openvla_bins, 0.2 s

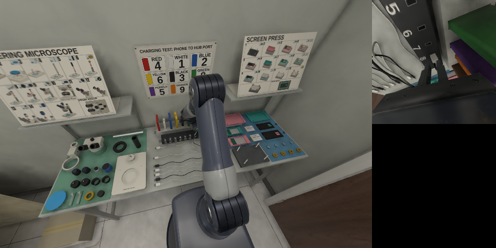R 98 31 892, 38 44 81, -21 -82 54, 17. Base. Head -12 48. Camera 762, 0 -67 -74

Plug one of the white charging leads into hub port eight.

127 122 122 129 128 128 52 128 128 128 128 128
